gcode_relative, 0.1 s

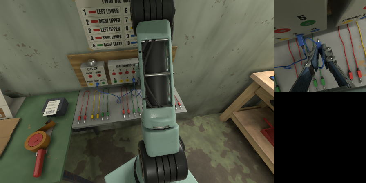R 530 -249 140, 29 -10 -95, -36 -93 -1, 12. Camera -12 96 749, 58 -34 -74, -50 -87 0

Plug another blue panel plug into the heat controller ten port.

G91 G1 X1.6 Y-0.4 Z-0.5 A0.0 B0.0 C0.0 S0.0
